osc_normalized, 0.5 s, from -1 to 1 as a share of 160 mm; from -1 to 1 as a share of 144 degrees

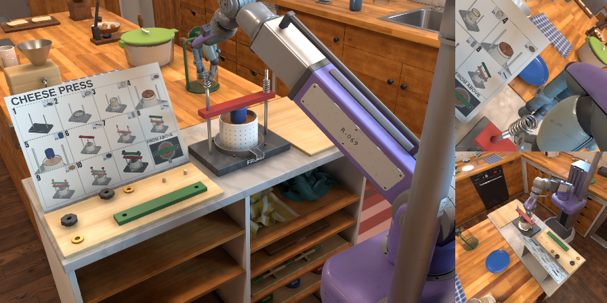R 636 195 272, -1 0 -100, 97 23 -1, 14, tips 14 31 122, 24 59 122, 6 60 122, -8 29 64, -18 31 57. Camera -383 698 698, 76 -42 -50, -50 -87 -3

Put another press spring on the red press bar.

[-0.001, 0.000, -0.346, 0.000, 0.000, 0.000, 1.00, 0.000, 0.000, 0.000, 0.000, 0.000, 0.000, 0.000, 0.000, 0.000, 0.000, 0.000, 0.000, 0.000, 0.000, 0.000]
